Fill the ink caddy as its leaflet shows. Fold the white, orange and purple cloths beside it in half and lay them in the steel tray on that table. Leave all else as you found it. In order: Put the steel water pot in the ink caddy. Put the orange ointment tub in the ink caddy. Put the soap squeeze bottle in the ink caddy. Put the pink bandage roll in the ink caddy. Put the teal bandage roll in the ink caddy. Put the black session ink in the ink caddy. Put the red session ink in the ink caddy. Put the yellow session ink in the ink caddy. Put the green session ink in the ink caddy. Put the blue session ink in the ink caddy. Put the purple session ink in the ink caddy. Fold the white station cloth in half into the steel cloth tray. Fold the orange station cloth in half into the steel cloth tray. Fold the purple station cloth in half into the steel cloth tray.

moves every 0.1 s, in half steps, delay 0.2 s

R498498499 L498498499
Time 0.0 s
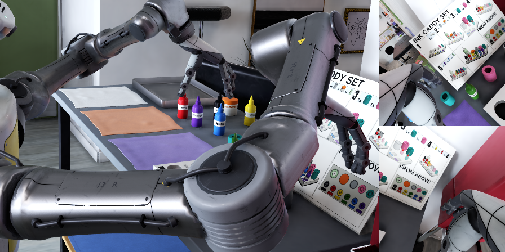C517 R568581479500600500597500524104t509490633i525612635m507613635r489613631e523560394 L519579587500600500403500475104t509510633i525388635m506387635r489387631e433570633

hold
Rr500489501
Rr499455493
Ri501500500r499438468
Rr500449443
Rr500478452
Rr501497475
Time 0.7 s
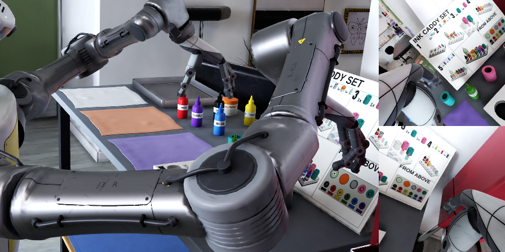C517 R568581479500600500597500524104t509490633i525612635m507613635r488554609e523560394 L519579587500600500403500475104t509510633i525388635m506387635r489387631e433570633

Rr501501493
Rt500502501i500499500
R498500503500498500500t501506501i500496501m500496500
R496502512500496500500t501509501i500493500m500493500
R495504524500492500500t502510500i500491500m500490500
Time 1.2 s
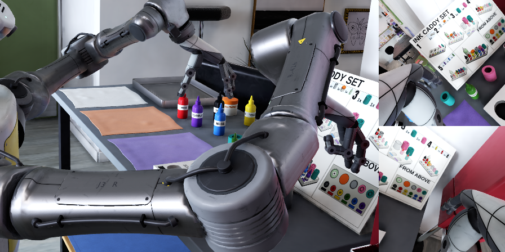C517 R568581480500600500597500524104t509491633i526611635m507612635r489544572e523560394 L519579587500600500403500475104t509510633i525388635m506387635r489387631e433570633

R492506537500488500500i500490500m500490500
R490508550501484498500i500496500m500490500
R489510562501482498500t500502499i500496500m500495500
R487514573500478500500t500503500i500496500m500496500
R486516582500474500500t500502500i500501500m500499500
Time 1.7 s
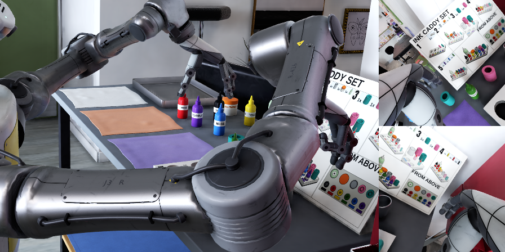C517 R567583489500600500594500534079t511502634i526599636m506597635r489544572e525561399 L519579587500600500403500475104t509510633i525388635m506387635r489387631e433570633

R487516588503472500500t501514500i500495500m500493499r500500498
R485516589503472500500t500501500i500499500m500499500r501500500
R486520585501474498500t500504500i500498500m500498500
R488522576501474498500t499496500m500503501r500500501
R491528561503476500500m500502500
